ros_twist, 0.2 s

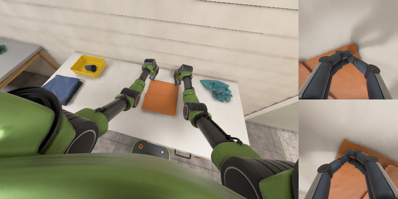R 738 -106 839, -6 -7 -100, -86 -50 8, 0, tips 0 -4 145, 12 4 146, -12 5 146. L 744 126 839, -5 6 -100, 87 -49 -8, 0, tips 0 5 145, 12 -3 146, -12 -3 146. Base. Camera 100 15 1610, 47 11 -88, 22 -97 0

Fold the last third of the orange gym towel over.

right_twist: {linear: {x: 0.000, y: 0.000, z: 0.000}, angular: {x: 0.00, y: 0.00, z: 0.00}}
right_gripper: {position: 0.000}
right_thumb: {thumb_x: 0.000, thumb_y: 0.000, thumb_z: 0.000}
right_index: {index_x: 0.000, index_y: 0.000, index_z: 0.000}
right_middle: {middle_x: 0.000, middle_y: 0.000, middle_z: 0.000}
left_twist: {linear: {x: 0.000, y: 0.000, z: 0.000}, angular: {x: 0.00, y: 0.00, z: 0.00}}
left_gripper: {position: 0.000}
left_thumb: {thumb_x: 0.000, thumb_y: 0.000, thumb_z: 0.000}
left_index: {index_x: 0.000, index_y: 0.000, index_z: 0.000}
left_middle: {middle_x: 0.000, middle_y: 0.000, middle_z: 0.000}
cmd_vel: {linear: {x: 0.000, y: 0.000}, angular: {z: 0.00}}
